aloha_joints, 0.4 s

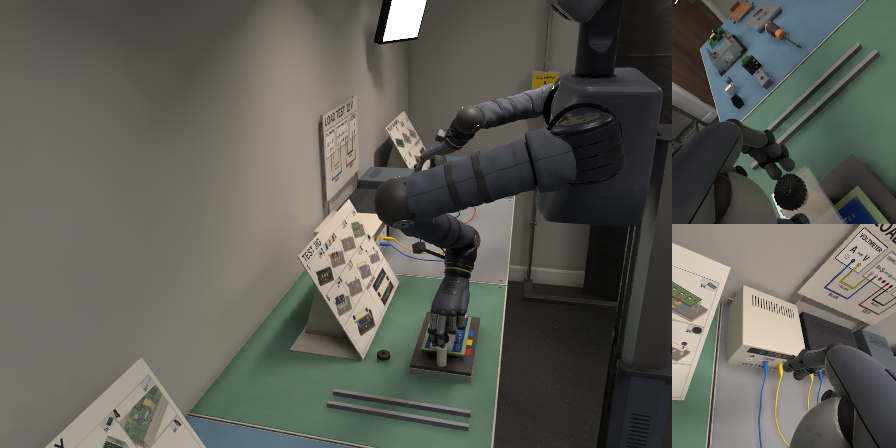R joints 16 82 -28 138 39 -82 83, 411 -359 311, 0 0 -100, 88 -47 0, 96, tips 15 -11 123, 24 105 124, 6 106 125, -10 40 66, -21 39 59. L joints 73 6 -129 107 68 -95 -165, 315 103 101, 0 0 -100, -15 -99 0, 40, tips 15 -19 124, 24 -74 125, 6 -75 125, -10 -40 66, -21 -39 60. Torso joints 930. Base. Camera 170 1248 822, 30 -88 -36, -95 -30 -5
[1.279, 0.109, -2.244, 1.867, 1.190, -1.658, -2.887, 0.42, 0.015, -0.019, 0.124, 0.024, -0.074, 0.125, 0.006, -0.075, 0.125, -0.010, -0.040, 0.066, -0.021, -0.039, 0.060, 0.278, 1.435, -0.487, 2.408, 0.686, -1.428, 1.448, 1.00, 0.015, -0.011, 0.123, 0.024, 0.105, 0.124, 0.006, 0.106, 0.125, -0.010, 0.040, 0.066, -0.021, 0.039, 0.059, 0.930, 0.000, 0.000, 0.000]

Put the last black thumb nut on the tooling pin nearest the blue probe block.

[1.326, 0.211, -2.115, 1.907, 1.369, -1.710, -2.735, 0.42, 0.015, -0.019, 0.124, 0.024, -0.075, 0.125, 0.006, -0.075, 0.125, -0.010, -0.040, 0.066, -0.021, -0.039, 0.060, 0.340, 1.162, -0.607, 2.389, 0.514, -1.520, 1.299, 0.58, 0.015, 0.015, 0.124, 0.023, 0.081, 0.125, 0.006, 0.085, 0.125, -0.010, 0.040, 0.066, -0.021, 0.040, 0.059, 0.930, 0.000, 0.000, 0.000]
